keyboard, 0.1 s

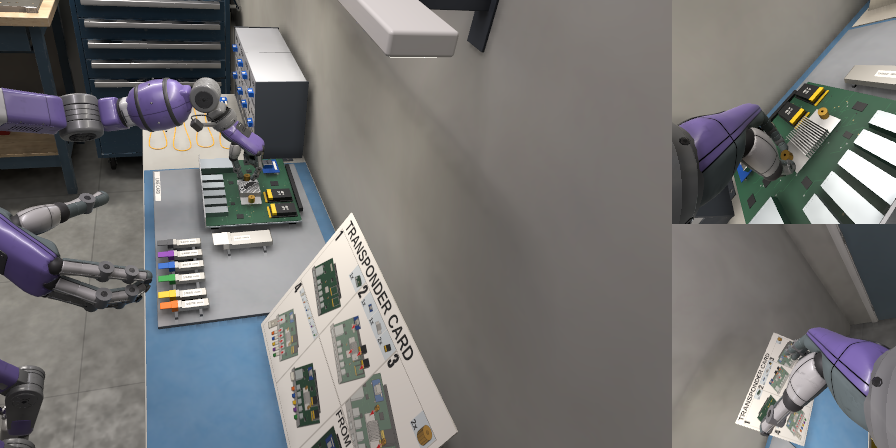R -196 401 454, 72 27 65, 57 30 -76, 96, tips 15 -12 123, 21 106 124, 4 106 125, -13 107 122. L -140 761 1145, 0 100 0, -99 0 10, 7, tips 15 -31 124, 16 -63 125, 7 -44 63, -10 -41 56. Base. Camera 815, 7 61 79, 99 -11 0

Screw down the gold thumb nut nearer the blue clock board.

L> r1 q11 thumb 0 2 0 middle 0 0 2 ring 0 0 3
